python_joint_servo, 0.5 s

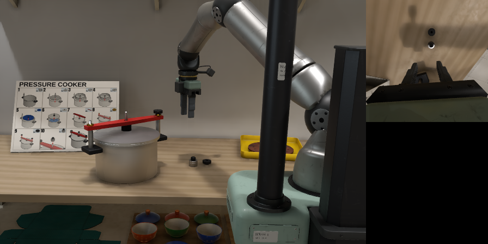R joints -48 47 -29 75 23 64 79, 577 319 196, 0 0 -100, -89 -46 0, 46. Torso joints 580. Base. Camera -830 323 498, 97 1 -23, 1 -100 2
arm.servo_j([-0.835, 0.822, -0.514, 1.303, 0.410, 1.121, 1.375])
arm.gripper.move(0.046)
torso.move(0.580)
base.move(0.000, 0.000, 0.000)

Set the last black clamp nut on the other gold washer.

arm.servo_j([-0.657, 0.875, -0.352, 1.465, 0.355, 0.865, 0.671])
